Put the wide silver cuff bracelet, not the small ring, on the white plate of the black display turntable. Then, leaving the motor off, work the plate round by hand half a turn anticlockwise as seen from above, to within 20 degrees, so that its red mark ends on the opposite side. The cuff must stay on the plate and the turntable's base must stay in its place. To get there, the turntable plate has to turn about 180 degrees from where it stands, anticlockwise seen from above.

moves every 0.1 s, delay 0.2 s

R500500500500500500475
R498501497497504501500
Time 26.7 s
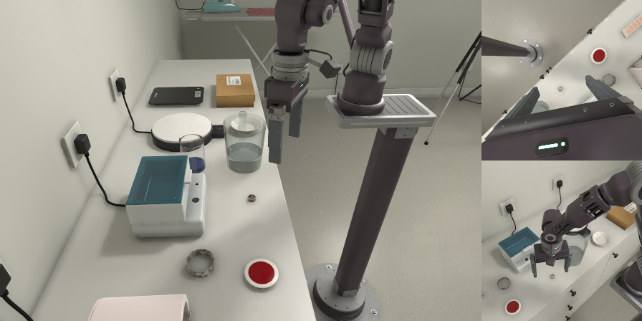C535 R524594395502600495456497410110e560488427

R496502493492511502500
R492503488487518504500
R489503484483524505500
R486504481481529506500
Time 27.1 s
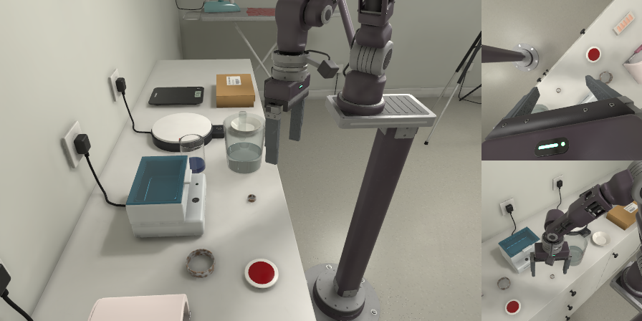C535 R523595393499599488447489416102e560487428

R484505480480532507500
R483507480480534507500
R482508480481535505500
R481509480481535503500
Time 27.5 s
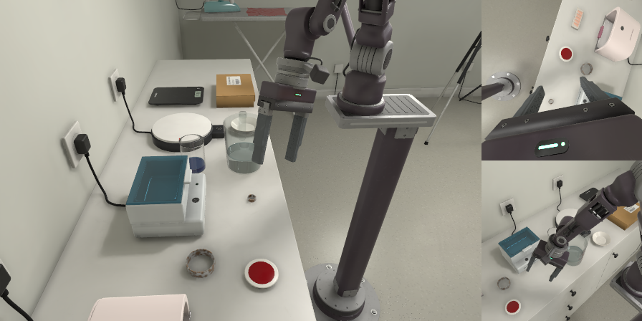C535 R517597385480592466420464452085e562487429

R481511480481535501500
R481514481480535498500
R481516481479534495500e470522481
R482517482477532494500
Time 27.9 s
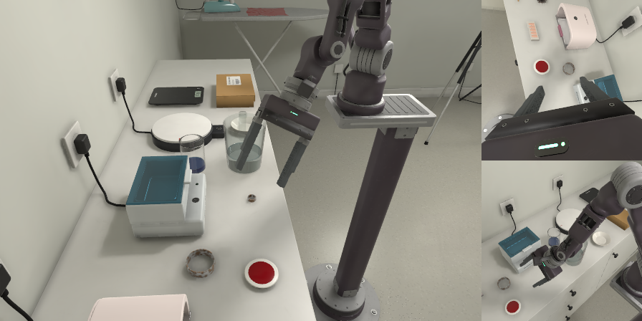C535 R509602377457580458411456508085e556491423

R483519482476531493500
R483522483475530494500
R482525484474528496500
R481529485477525498500
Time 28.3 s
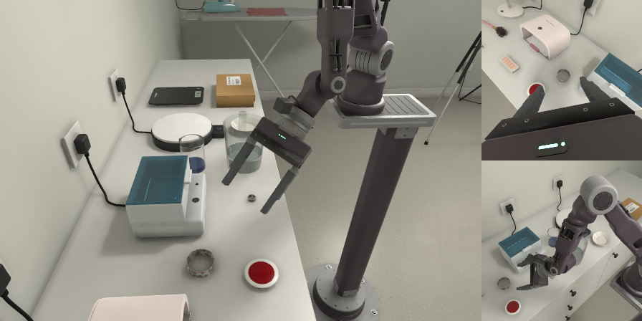C535 R501609370443570458424475560085e543501416

R481532486482520500500e477551474
R485528489489513501500
R489521493495508501500
R493512496498504501500
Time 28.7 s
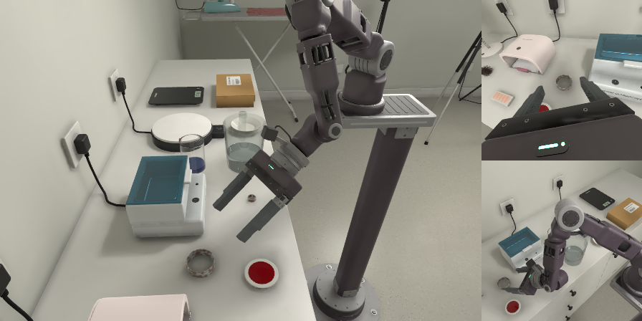C535 R494620365431560460447496585085e530521407

R497507498
R499503499
hold
hold
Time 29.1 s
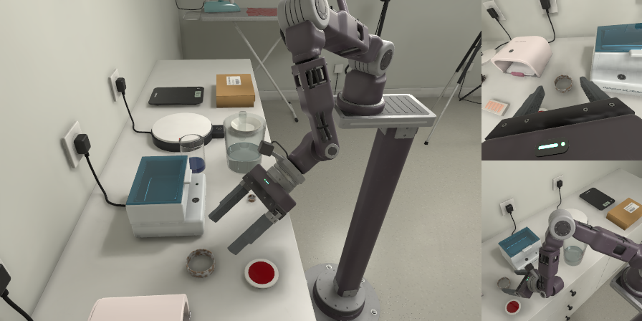C535 R490626363427557462454500589085e527529403

R493507497
R486514493
R481519491
R480521490500500500500
R481522490
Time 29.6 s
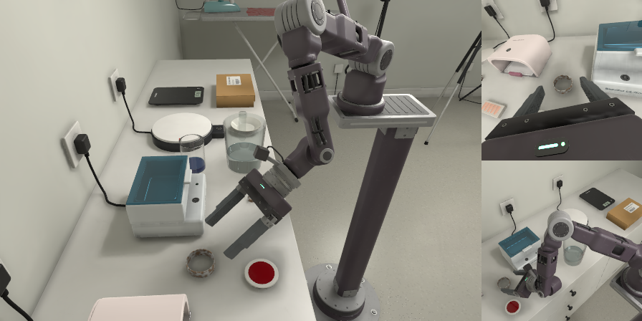C535 R487629362427557462454500589085e526532402

R484520492
R488515494
R492510496500500500500
R496506497
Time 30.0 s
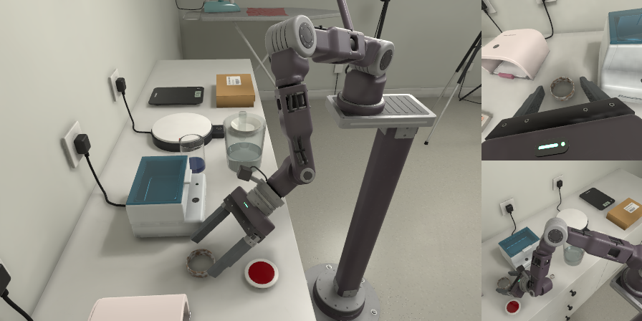C535 R480638358427557463454500589085e522542401

hold
R500500500
R500500500500500500460
R500500500500500500460
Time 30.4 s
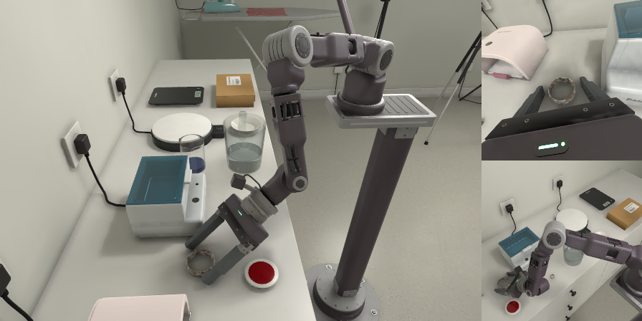C535 R477641357427557463454500589085e522545401

R500500500500500500460
hold
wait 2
R500500500500500500460
R500500500500500500460
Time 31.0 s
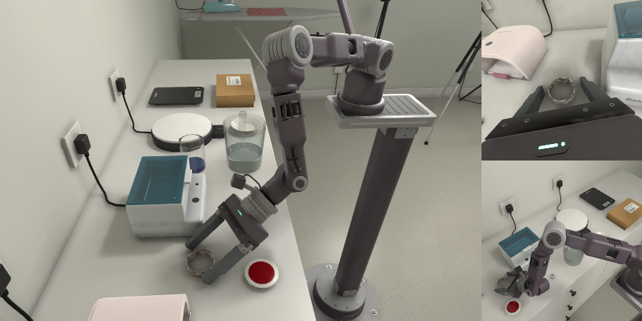C535 R477641357427557463454500589084e522545401

R500500500500500500490
R500500500500500500490
R501499500500500500490
R501492500
R502483501
R504475503
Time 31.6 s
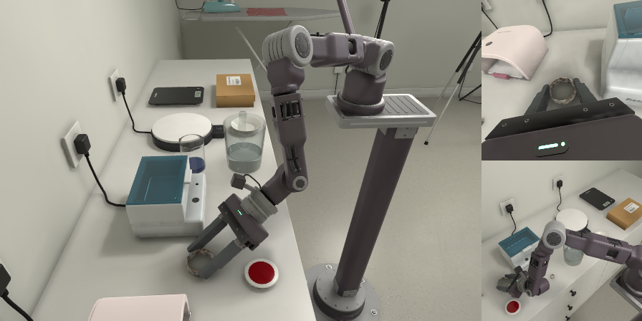C535 R477641357427557463454500589056e522544401

R508472504
R509472505e511472504
R509476505
R506485503
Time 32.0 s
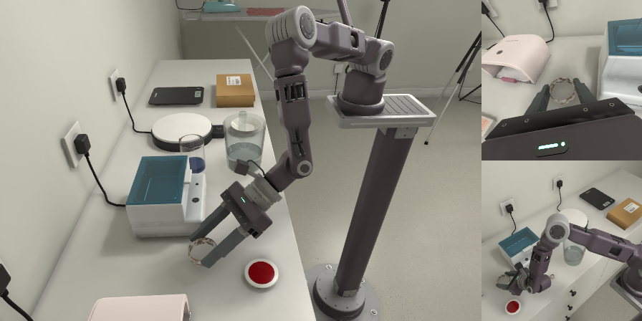C535 R479632358427557462454500589056e523536403

hold
hold
hold
R502490504500500499500
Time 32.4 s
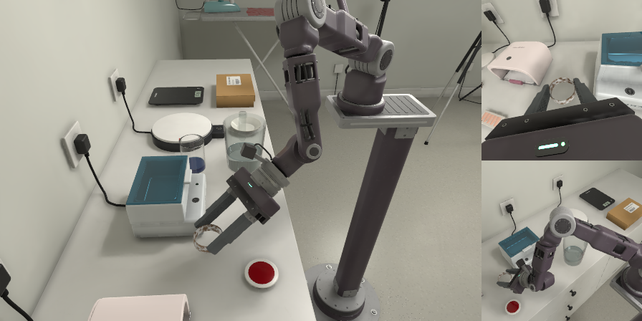C535 R482625359427557463454500589056e526529404

R504480509
R504473518502499497500
R504471528502498495500
R503470541503497493500
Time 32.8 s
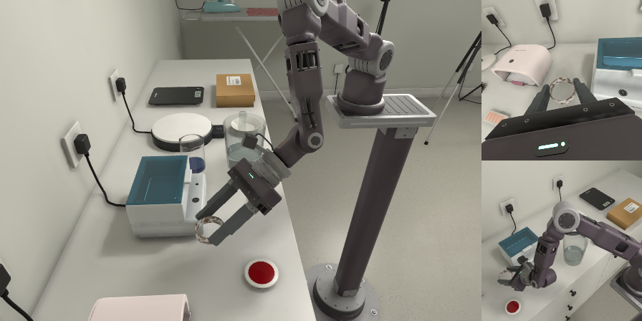C535 R483620362428558463454500589056e527524406

R500472550504497492500
R495475558504498492500
R491480562504500493500
R487485563504502494500
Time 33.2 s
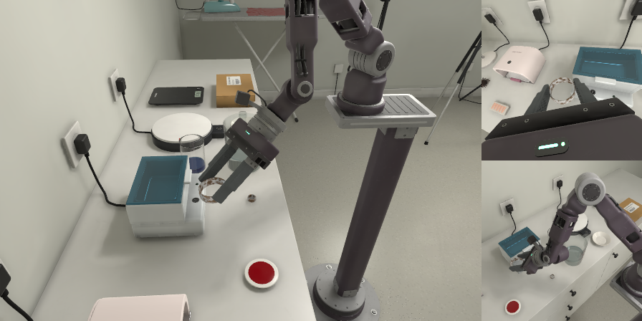C535 R484607379436567462450501587056e530507423

R484489564503503496500
R480492564502504497500
R478495564502505498500e503493536
R477499563502506499500
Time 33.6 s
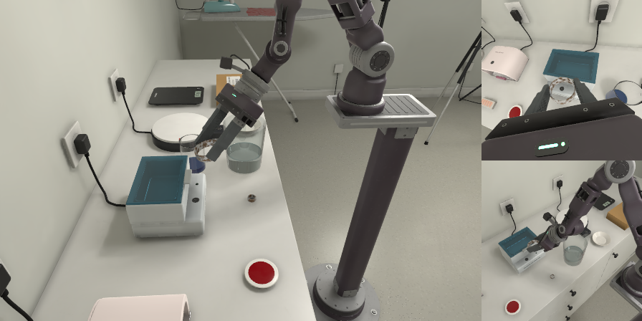C535 R480602402440573466452502588056e534496443

R477501563501506501500
R477503563500506503500
R477505563500506504500
R478507564499507505500
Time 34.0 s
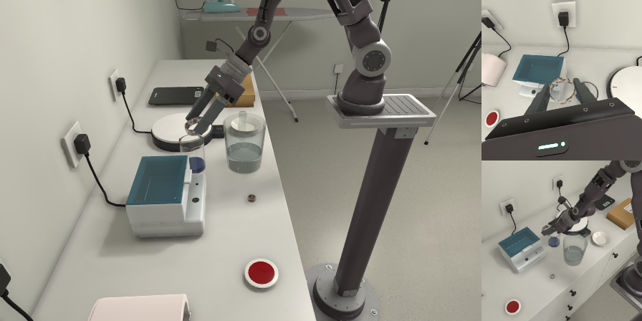C535 R469601432439574472459501591056e534495460

R479510563499507505500
R479512562498506506500e497523550
R480515562498506507500
R481520561498506508500
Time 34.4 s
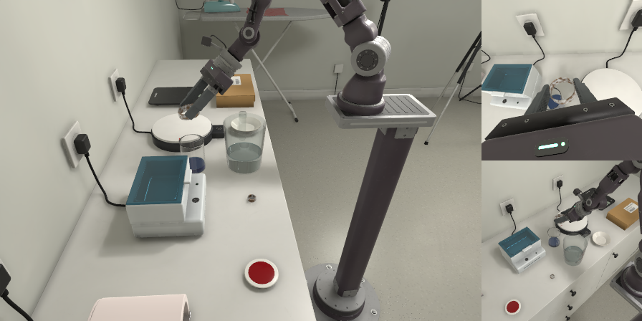C535 R460604459432569476467500594056e532501481

R482525557498506508500
R484531546498505507500
R486536534499504505500
R491536520500503503500
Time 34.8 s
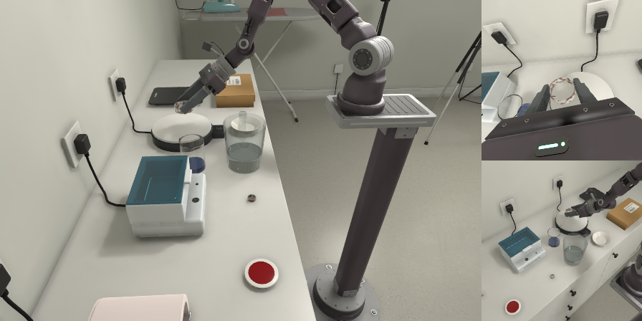C535 R453613483423561479474501597056e533515504

R495534510e488532508
R497528503
R498520500500500500524
R500510499
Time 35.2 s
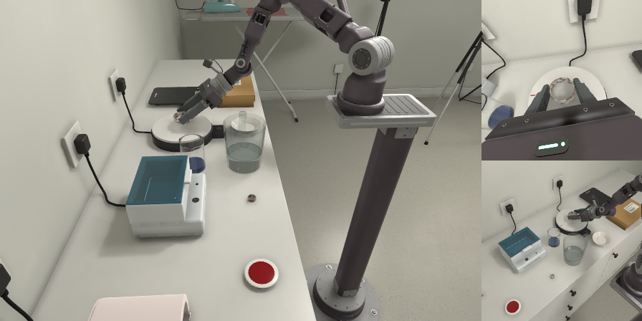C535 R449628491420557481477500597056e530532514

R500503500
hold
R500500500
hold
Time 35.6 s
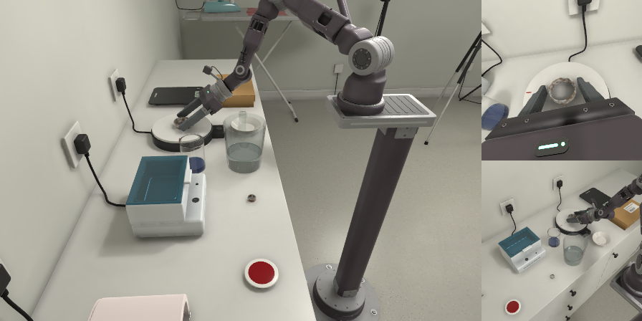C535 R449632491420557481477500597080e528537515

R501499500
R504494502500500499500
R508488506501500498500
R513486514501500494500
R516487521501499491460
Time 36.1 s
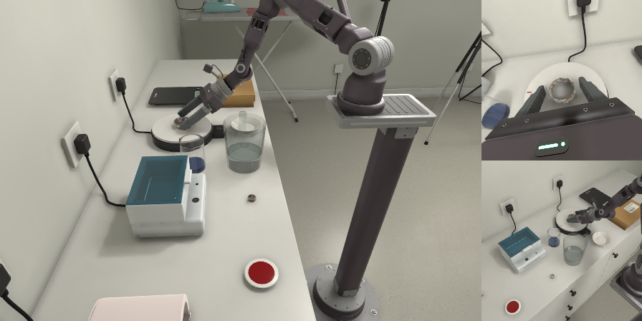C535 R450630492421558482478500597080e529536515

R517493528502499488460
R516502530502498486460
R513511526502499488460
R508516518501500491460
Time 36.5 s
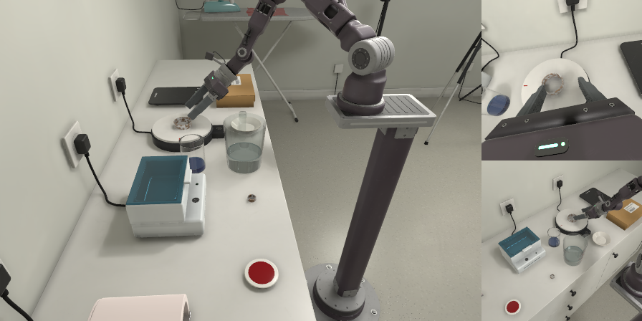C535 R457626501430569482476501597066e535527515

R504515510501500495460
R501511504
R500506501
R500502500500500500500
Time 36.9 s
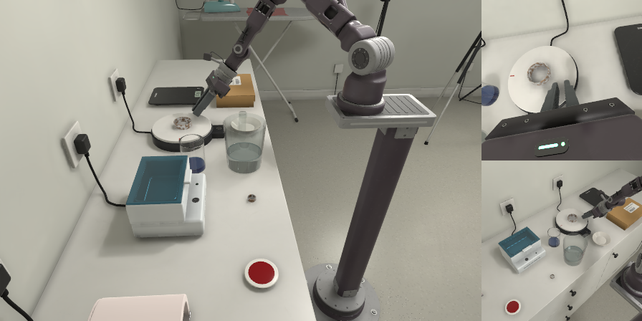C535 R460631508438577482476503597004e537528517

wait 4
R500501500
R500503500
R497505501
R494505503
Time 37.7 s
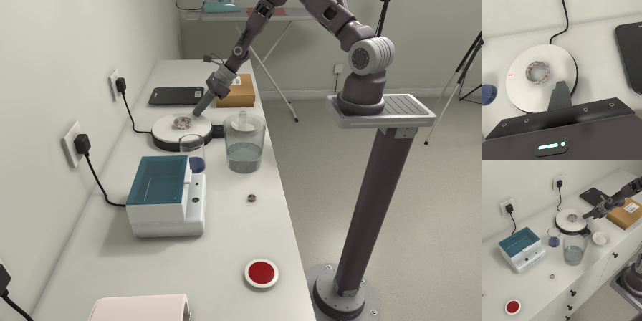C535 R460632508438576482476502597000e536529517

R489504505
R484503506
R478503505
R473503503
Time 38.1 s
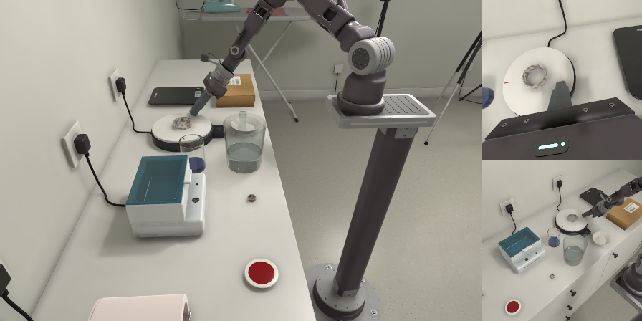C535 R456632510438576482475502597000e536531518

R469503499
R467503494
R468503488
R470503483
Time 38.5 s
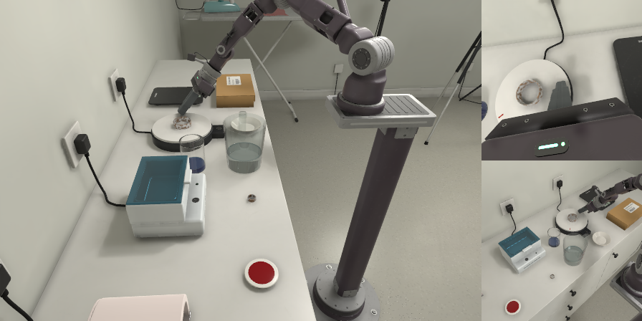C535 R444632511438577482475502597000e531536516

R473503478
R477503473
R482503470
R487503466
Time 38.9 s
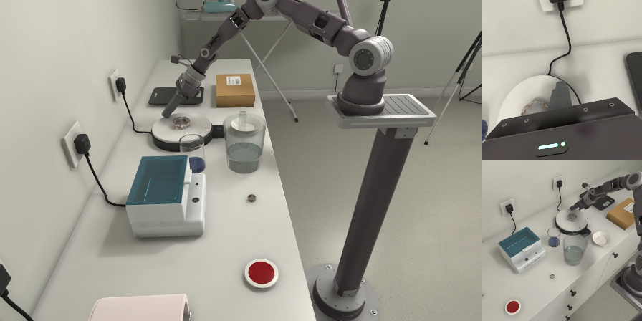C535 R432632503438577482476502597000e521540509

R494503465
R500503464
R506503465
R511503466
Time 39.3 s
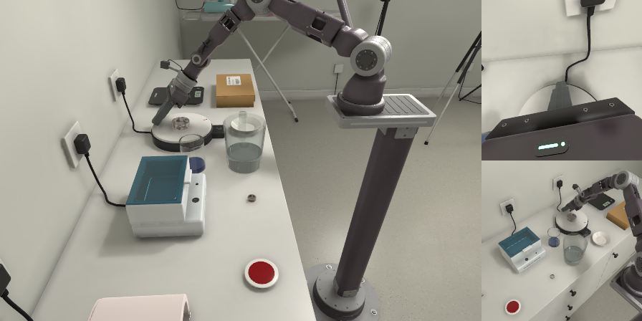C535 R428632490438576483476502597000e514538498

R514503471
R516503476
R516503482
R514503486
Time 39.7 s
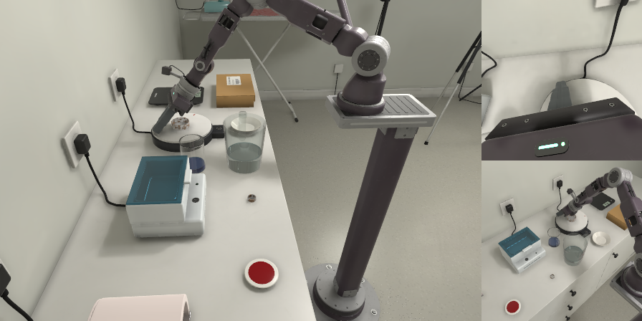C535 R432632477437576483476502597000e511532488

R509503491
R505503495
hold
hold
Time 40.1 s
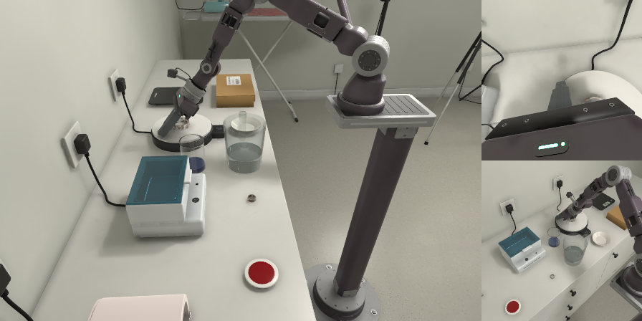C535 R437632473438576483476502597000e511529484

hold
R501492500
R503482500499500501540
R506472502499500503540e515480510
R509466502499500504540e520476513
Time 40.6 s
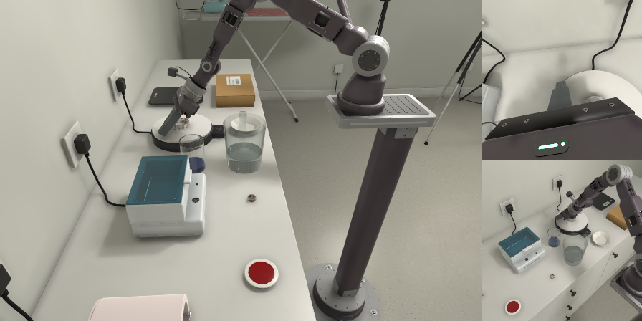C535 R437630473438576483476502597000e512528484

R512461503499500505540e525474515
R513459504498500507540e528474517
R514460505498499508540e530476518
R515463505498499508540e529480518
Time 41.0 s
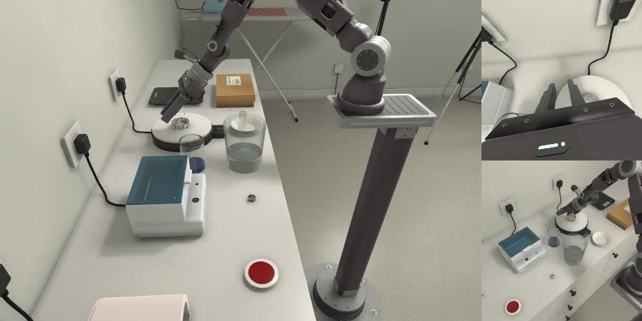C535 R441616474433572482476502597040e520518489

R513470504498500507540e526485515
R510477503498500506522e520490512
R506487501
R502495500
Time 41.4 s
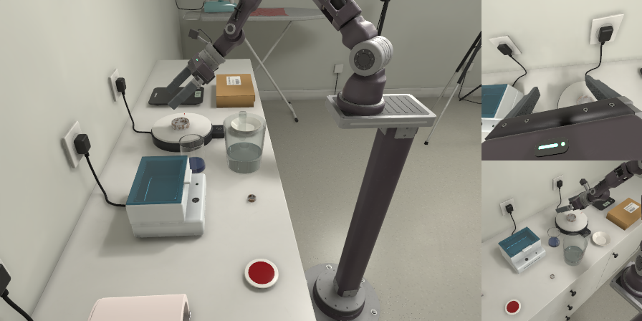C535 R447601476426564480476502597110e532509495

hold
hold
hold
hold
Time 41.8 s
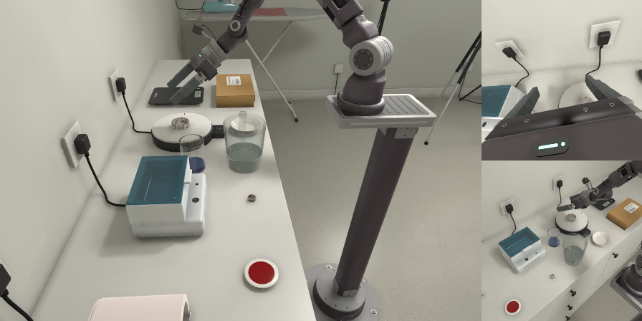C535 R448599476424562479475502597110e535507496

hold
hold
hold
hold
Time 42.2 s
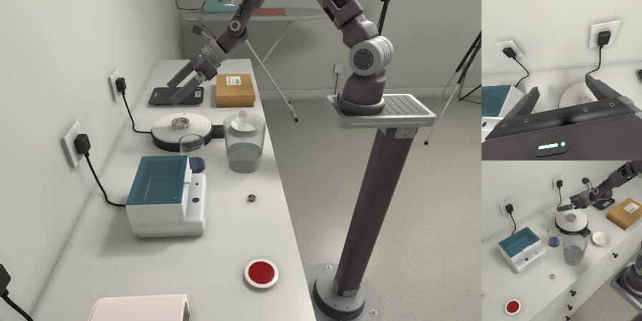C535 R448599476424562479475502597110e535507496

hold
hold
hold
hold
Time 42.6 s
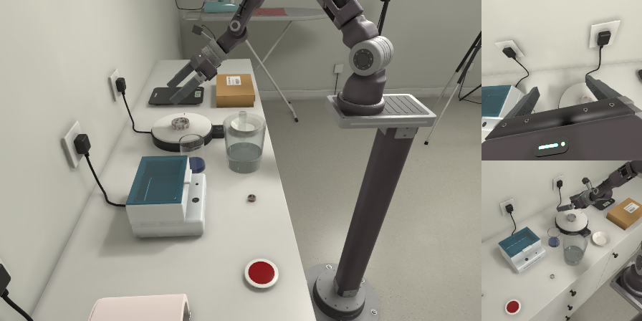C535 R448599476424562479475502597110e535507496

done
